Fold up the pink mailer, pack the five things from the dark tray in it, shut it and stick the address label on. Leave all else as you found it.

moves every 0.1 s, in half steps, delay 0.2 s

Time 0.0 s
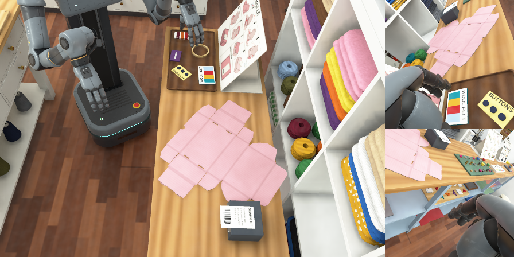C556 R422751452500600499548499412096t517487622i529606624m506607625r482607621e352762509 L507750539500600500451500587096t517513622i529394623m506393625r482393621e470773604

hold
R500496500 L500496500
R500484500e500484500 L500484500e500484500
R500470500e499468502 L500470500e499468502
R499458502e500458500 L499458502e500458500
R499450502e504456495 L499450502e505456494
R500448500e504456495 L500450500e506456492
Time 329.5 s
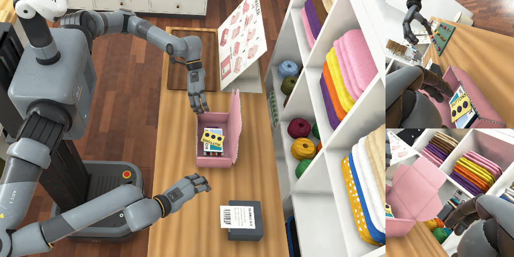C556 R513747358547583529568445548059t517509624i527585625m506585624r484585621e390716303 L520761454536592484509514599068t517494624i527411625m506408625r483409621e439734539

R526476570505522484500e524662607 L504508498t500491500i499512500m500512500r501512500
R533472583505526481500 L504512501t500492500i499512500m500512500r501512500
R535468593506530479500 L504514501t500492500i499506500m500511500r501510500
R537466597508532478500 L504514501t500497500i500505500m500506500r500505500
R538466596506532477500e539570684 L504512501t500497500m500504500r500503500
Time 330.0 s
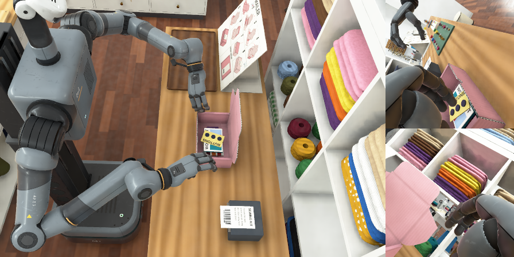C556 R520741375562575523568434532059t517509624i527585625m506585624r484585621e396753326 L521763453536592484509514599032t517477624i526430625m506427625r485429621e440735538

R536466591505532478500e534536654 L504512501t500497499i500504499m500501499
R535466593506532479500e535514631 L504512498t500499500i500501500m500501500
R535466593506532479500e537502613 L505512497t500499500
R531472576505526481500e534496579 L504510498i500499500
R517484539 L502506501
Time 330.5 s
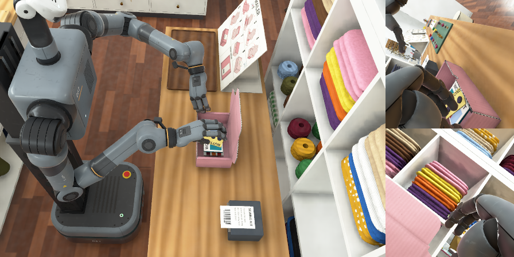C556 R531732400580560506560420507059t517509624i527585625m506585624r484585621e407770371 L522767454536592484509514599020t517471623i525436625m506434624r486435621e440736537

R504496508
hold
hold
hold
L502500501
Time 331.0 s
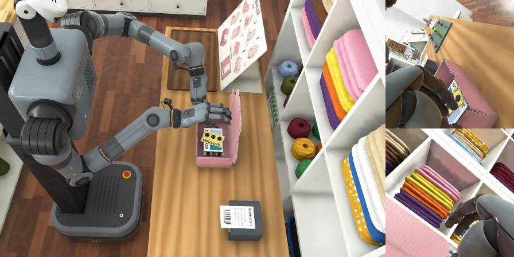C556 R535728411585553498553415499059t517509624i527585625m506585624r484585621e412769381 L523768454536592484509514599020t517471624i525435625m506435625r486435621e440737537

R498500496 L503500500
hold
hold
hold
hold
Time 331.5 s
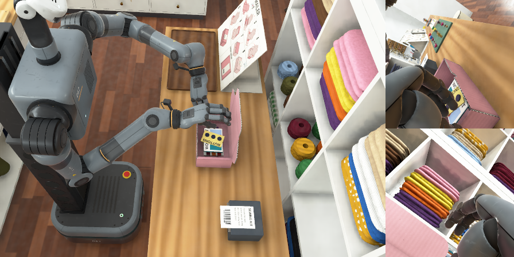C556 R535728410585553498553415499059t517509624i527585625m506585624r484585621e411769381 L523768454536592484509514599020t517471624i525435625m506435625r486435621e440737536

R530502520e545498480 L504514498
R562502538e593492462 L505528497
R577502542e611484456 L510534498
R572506541e602476460 L510534498
R552518532e573478464 L507532498
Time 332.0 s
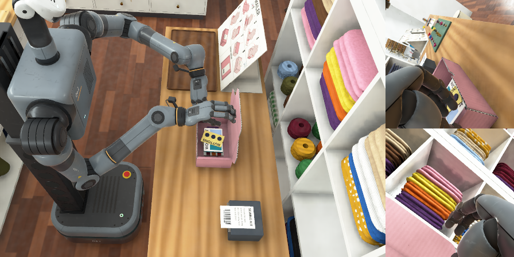C556 R541728414585553498553415499059t517509624i527585625m506585624r484585621e421769377 L523771453536592484509514599020t517471624i525435625m506435625r486435621e440737536

R530528520e541484469 L505528497
R512522507e518492481 L503516497
hold
hold
Lt500497500i500503500m500503500r500503500
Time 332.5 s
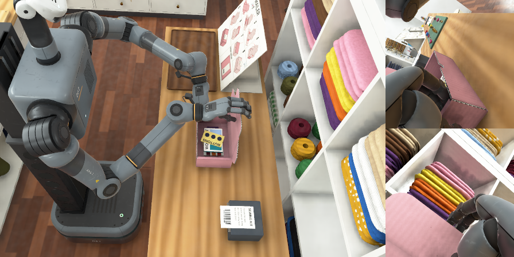C556 R554732421585553498553415499059t517509624i527585625m506585624r484585621e438764368 L525779453536592484509514599020t517471624i525435625m506435625r486435621e441740533

Lt500495500i500505500m500506500r500505500
R500500500 Lt500495500r500505500
Lt500495500i500505500m500506500r500505500
Lt500495500i500505500m500506500r500505500
Lt500495500i500505500m500506500r500505500
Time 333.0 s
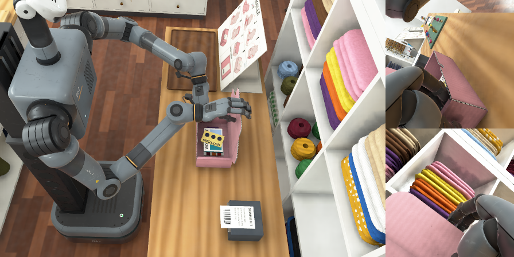C556 R554733421585553498553415499059t517509624i527585625m506585624r484585621e438764368 L525779453536592484509514599011t517467624i525439625m506439625r486439621e441740533

Lt501490497i500505498m500503498r500505500
Lt502479491i499510495m500505496r500503499
Lt504471486i499514493m500507495r500505498
Lt504473487r500506498
Lt504473488i499515494m500509496r500505498
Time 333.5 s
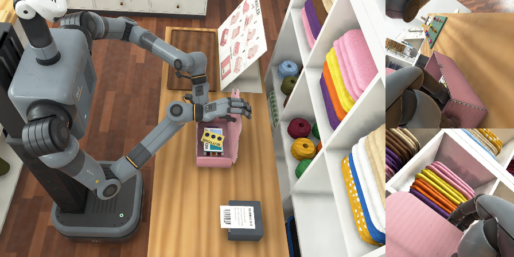C556 R554733421585553498553415499059t517509624i527585625m506585624r484585621e438764368 L525779453536592484509514599005t517464624i524443624m506443625r487443622e441740533

Lr500505498
Lr500505498
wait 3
L498498499
hold
hold
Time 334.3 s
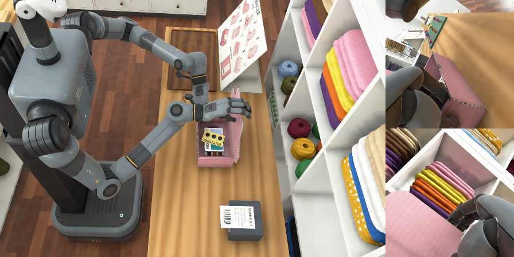C556 R554733421585553498553415499059t517509624i527585625m506585624r484585621e438764368 L525779453536592484509514599004t517463623i524443624m506443624r487444621e441740533

L500500500
hold
R502508501498498499500e504498488
R505522504498494496500e511492468
R503524503500494484500e507492457
R493518499501498467500e501494454
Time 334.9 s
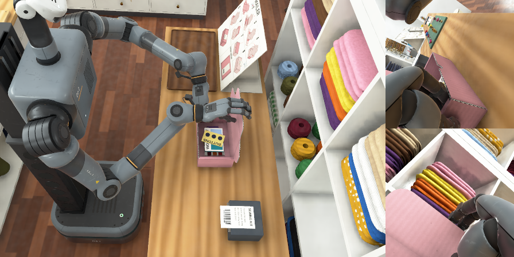C556 R554734421585552499552415500059t517509624i527585625m506585624r484585621e438764367 L525779453536592484509514599004t517463623i524443624m506443624r487444621e441740533

R483514499501500457500
R480512499501498454500
R477518500501498464500
R472528500500498482500
R469540500i500496500
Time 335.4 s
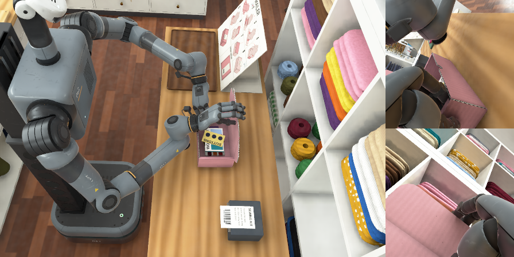C556 R551737421598522501522402500061t517509623i527587624m506585624r484585621e440761355 L525779452536592484509514599004t517463623i524443624m506443624r487444621e441740533

R474552500500500500500i499492501
R480558499499500507500i499488502r500496500
R486558499497500516500i498484502r501493500
R492542501499500514500i499486501
R497538500r500496500
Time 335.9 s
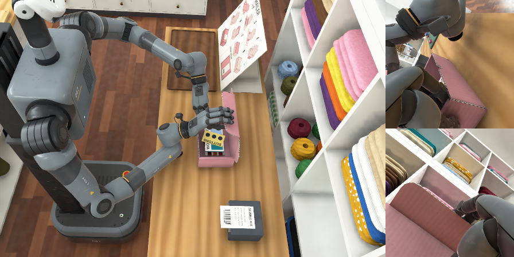C556 R542746421598520502520402500062t517508623i527588625m506586624r484587621e436762351 L525779452536592484509514599004t517463623i524443624m506443625r487444621e441740533

R500522500499502507500
R494486501498502512500m500497500r500497500
R494462495499498514500t500499500i499493500m500499500r500500501
R501456486496492515500m500501500r500502500
R513460477494488513500t500496500i500501500m500504500r500506500 Lr500506497
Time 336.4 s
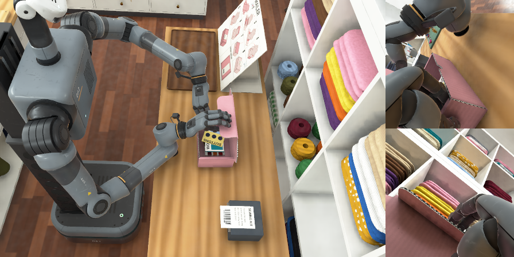C556 R540747422596528501528404501059t517508624i527583625m506585624r484583621e432764352 L525779452536592484509514599004t517463623i524443624m506443625r487444621e441740533

R521464474494486511500i500503500m500504500
R524470471494484511500t500497500i501507500m500503500
R523474465492484509500t500497500i501509500m500503500r500503500
R522484451495484506500t500497500m500503500r500503500
R525498428498482506500t500496500i501506499m500503500r500504500
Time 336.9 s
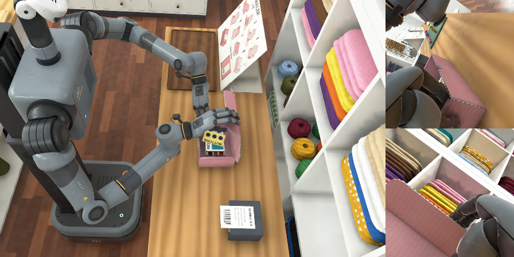C556 R545738415591539511538408510066t517504624i527585625m506589624r484589621e431762346 L525779453536592484509514599004t517463623i524443624m506443624r487445621e441740533

R525508415498482506500t500496500i500504499m500504500r500504500
R523510415499484504500i500503500
R519512423499486504500t500498500i500503500m500503500r500502500e491462444
R517516429501488506500t500498500r500502500e515416409
R517512431501488506500
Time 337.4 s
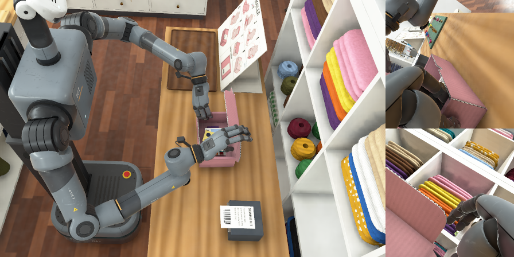C556 R551738398587544523540410519078t516499624i528594625m506594624r483594621e429755332 L525779452536592484509514599004t517463623i524442624m506444624r487445621e441740533

R515508440501488506500
R508504468
R502500491 Lm500507497r500504498
R499500502500500500500
hold
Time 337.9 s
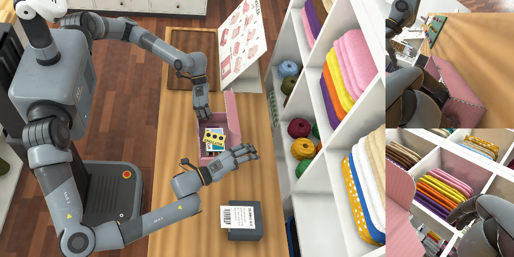C556 R554741382582547531542412523082t516497624i528595625m506596624r483596621e433732312 L525779452536592484509514599004t517463623i524442624m506444624r487445621e441740533

hold
R524502512500494500500
R545502527500488500500e566454505
R548500533500488500500e577436506
R533502532e569428507
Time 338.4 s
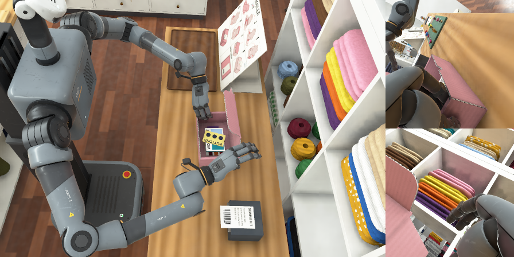C556 R558741384582547534540412524082t516497624i528595625m506596624r483596621e436730312 L525778452536592484509514599004t517463623i524442624m506443625r487444621e441740533

R505500522500502500500e530466504
R479498514500510500500
R460502514500514500500 L497498497
R456500516500518500500
R457502527500522500500t502500500
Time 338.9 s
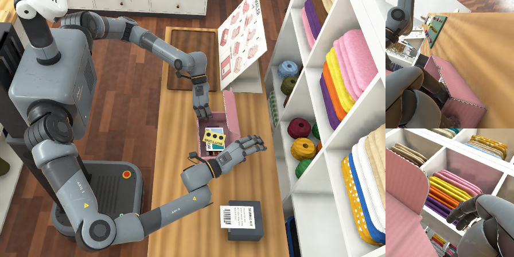C556 R560742391582547533541412524081t515497623i528595625m506596624r483596621e448720313 L525779453536592484509514599004t517463623i524442624m506443625r487444620e441740533

R461502538500524500500t503500500
R470502543500518500500t504500500
R479500545t504500500
R485496544
R489496535t503500500
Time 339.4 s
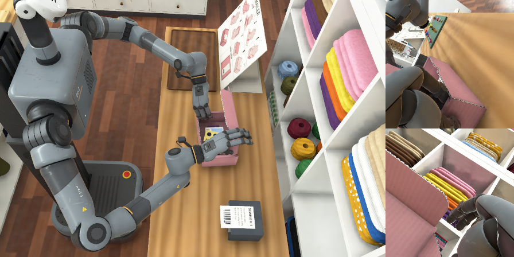C556 R551742399586547519545412517081t516498623i528595625m506596624r483596621e442733317 L525779453536592484509514599004t517463623i524442624m506444624r487445620e441740533

R501498498 L500498500
R510502462t502499501e490482481
R517504441e487472474
R519502438
R521500442
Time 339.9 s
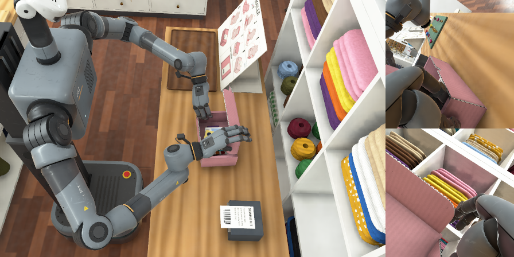C556 R551742398586547519544412517082t518497624i528595625m506596624r483596621e442734318 L525779453536592484509514599004t517463623i524442624m506444625r487445620e441740533

R520498447t499501500
R514500467
R504500488t498501499
hold
hold
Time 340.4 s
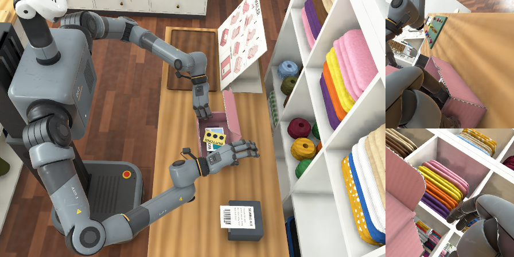C556 R556742386586547519544412517081t518498624i528595625m506596624r483596621e439729313 L525779452536592484509514599004t517463623i524442624m506444625r487445620e441740533

Lt502474489r500503499
hold
hold
R499498502
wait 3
R481516498516516513500e489518504
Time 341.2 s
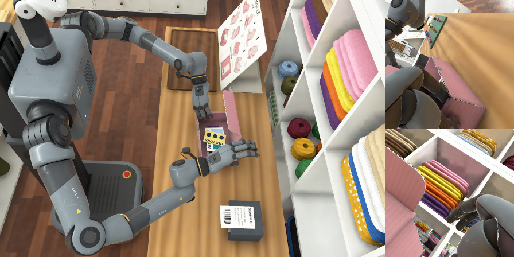C556 R556742386586547519544412517081t517498623i528595625m506596624r483596621e439729313 L525779452536592484509514599004t517463623i524442624m506444625r487445621e441740533

R464534494531532525500e477536509
R452548492536538532500e475544515
R452550492536540535500
R455552495533538532500
R462556500529532528500
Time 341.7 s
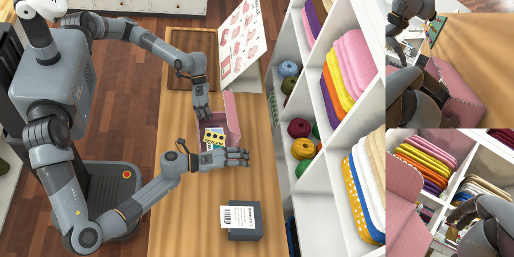C556 R549748385581557514558419491081t517498623i528595625m506596624r483596621e436735315 L525779452536592484509514599004t517463623i524442624m506444625r487445621e441740533

R481560513517520517500
R499560527e509530533
R503550534
R505534532 Lt502480492i499512495m500506497r500503499
R502516520 Lt500493498i500504499m500502499r500501500
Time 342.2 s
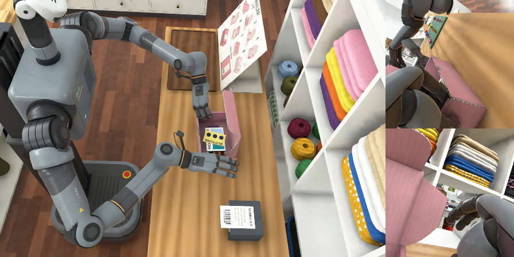C556 R542765388571569510567436462081t517498623i528595625m506596624r483596621e433746323 L525779452536592484509514599004t517463623i524442624m506444625r487444621e441740533

Lt500501500i500499500m500499500r500499500
Lt500501500i500499500m500499500r500499500
Rt501499500 Lt500501500i500498500m500498500r500498500
Lt500501500i500498500m500498500r500497500
Lt500505500i501494500m500494500r499493500
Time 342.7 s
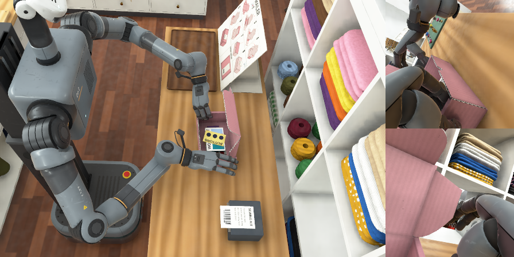C556 R543769391571569510567436462081t516498623i528595625m506596624r483596621e435749327 L525779452536592484509514599008t517466624i525440625m506442625r487443621e441740533

Lt500507500i501493500m500493500r499492500
Rt501499501
Lt500503500
Li500498500
hold
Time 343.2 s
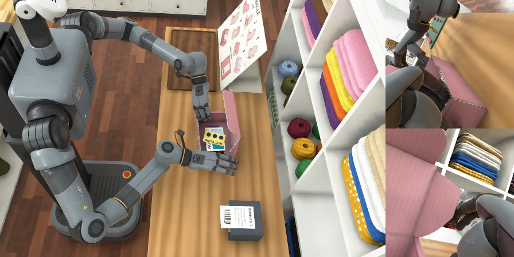C556 R542769391571569510567436462082t517497624i528595625m506596624r483596621e435749327 L525779452536592484509514599022t517473624i525433625m506434625r486435621e441740533

Rt500501500
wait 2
Rt500500499 L494474501t500505500i501493500m500494500r499494500
L489446501t500511500i501486500m500488500r499489500
Rt500500499 L484434510t500516500i502484500m500484500r499485500
L481436523t500518500i501485500m500483500r498483500
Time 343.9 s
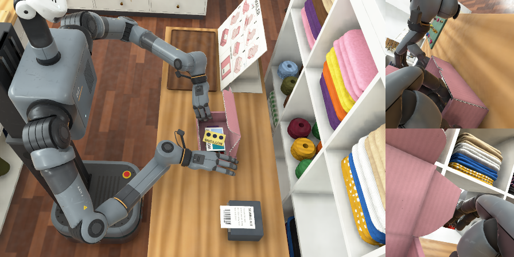C556 R543769391571569510567436462081t517498624i528595625m506596624r483596621e435749327 L525777453536592484509514599026t517474624i526430625m506433625r486433621e441739534

L482440542494494501500t500518500i501485500m500483500r498483500
L491444555487486497500t500514500m500487500r499486500
L517454539466468491500
L546462517449450484500
Rt500499501 L562466509441442483500
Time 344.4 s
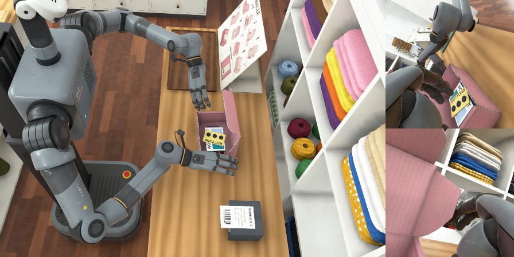C556 R543769391571569510567436462081t517498623i528595625m506596624r483596621e435749327 L521760461538591482504518598077t517499624i528406625m506407625r483407621e435733541

L568466511438438481500
L567468516438436481500e450604406
Rt500501500 L563470518440438479500e458614365
L556474520442440479500e468602343
L550478520445442481500e479580323
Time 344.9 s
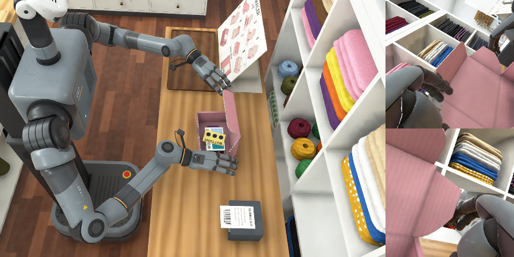C556 R543769391571569510567436462082t517497624i528595625m506596624r483596621e435749327 L536750465562571467468562572082t517503624i528404625m506404625r483404621e420752530

L531486512463462488500e490546366
L512496502487484494500e496516438
Le498504480
L500500500498498499500
hold
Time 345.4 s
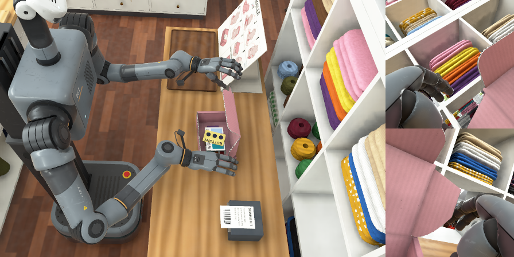C556 R543769391571569510567436462081t517498624i528595625m506596624r483596621e435749327 L549743470584547475457588521082t517503624i528404625m506404625r483404621e415768498

hold
hold
hold
Le501498511
L500500500e502494530
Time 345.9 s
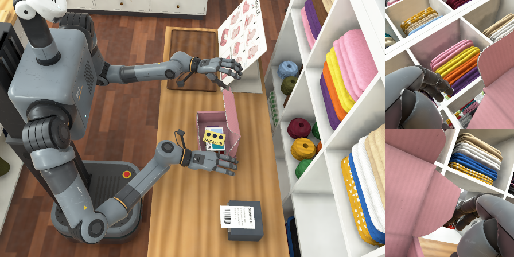C556 R543769391571569510567436462081t517498624i528595625m506596624r483596621e435749327 L549743470585547475457588520082t517503624i528404625m506404625r483404621e415768496

Le504492537
Le503490534
L500500503e504490529
Le504492527
Le505494522
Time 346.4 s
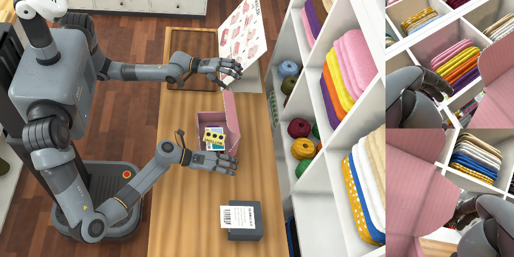C556 R543769391571569510567436462081t517498624i528595625m506596624r483596621e435749327 L549743470585547475457588520082t517503624i528404625m506404625r483404621e416767503

Le505494517
L500498500500498500500e504494514
Le506494512
hold
Le504496508
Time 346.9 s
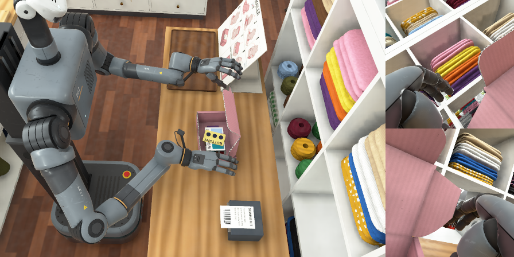C556 R543769391571569510567436462081t517498624i528595625m506596624r483596621e435749327 L549743470585547475457588520082t517503624i528404625m506404625r483404621e417765508

hold
L502500501498500499500
L504498501498502499500
L525498495500506500500
L546496488500508500500
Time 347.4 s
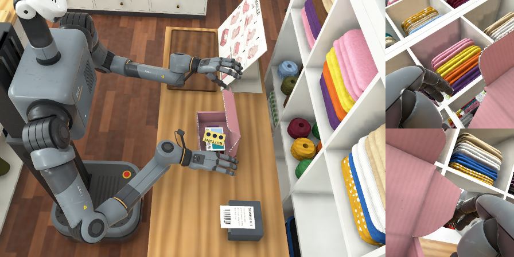C556 R543769391571569510567436462081t517498624i528595625m506596624r483596621e435749327 L549743470585547475457588520082t517503624i528404625m506404625r483404621e417764510

L544496481500508500500e550494492
L527498476e534498484
L496500473500496500500e505506481
L471500482500488500500e478514480
L459508477500484500500e461520468
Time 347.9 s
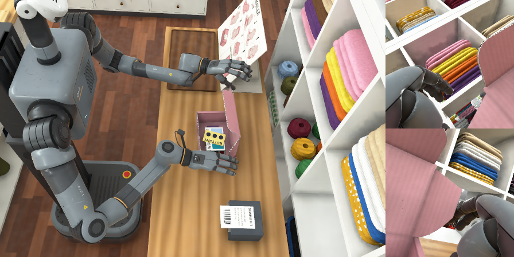C556 R543769391571569509567436462081t517498624i528595625m506596624r483596621e435749327 L557743466583547470458588522082t517503624i528404625m506404625r483404621e427763510

L461506476500480500500e457520457
Rt502499500 L464504468500478500500t503500500e462520446
L466502459498480499500t504500500e465520435
Rt503499500 L477498455498486499500t504500500e481512454
L487496456t504501500e500504482
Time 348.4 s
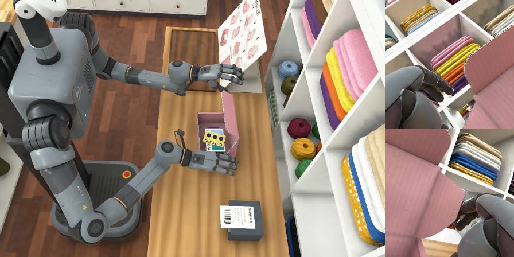C556 R542769391571569510567436462081t515498624i528595625m506596624r483596621e435748327 L549744461587547485455588516081t514502624i528404625m506404625r483404621e418767501

L493496458t504501500e508500494
L495496468e510498503
L499498502e504498514
R500498497 L506504541e495496522
R498484480495496496500 L512504559e494494526
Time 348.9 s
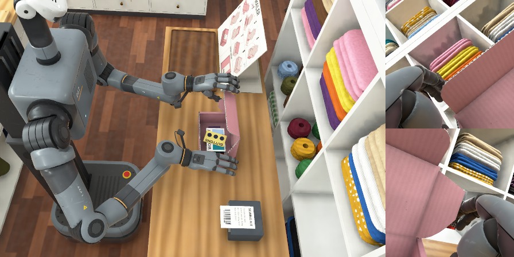C556 R543769391571569510567436462082t517497624i528596625m506596624r483596621e435748327 L545743451588547490454588513082t517503623i528404625m506404625r483404621e417768496

R496468463488488490500 L514502563t501499500
R500448469478476480500t499500500 L516500559t499499500
R505430481468464469500e495434442 L515498554t498500500
R506424489461458466500e500422443 L511498534t498500500
R509430495462458467500e501426454
